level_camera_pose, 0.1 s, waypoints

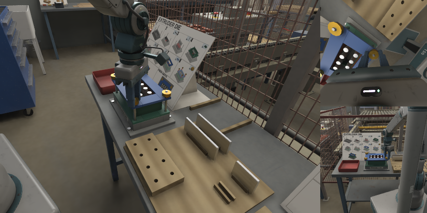R -67 310 475, 0 100 0, -33 0 -94, 29. Base. Camera 427, 2 57 82, 100 -3 0
R483578369500600500467500406029 B500500500

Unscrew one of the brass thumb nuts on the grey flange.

R483578369499600500541500409018
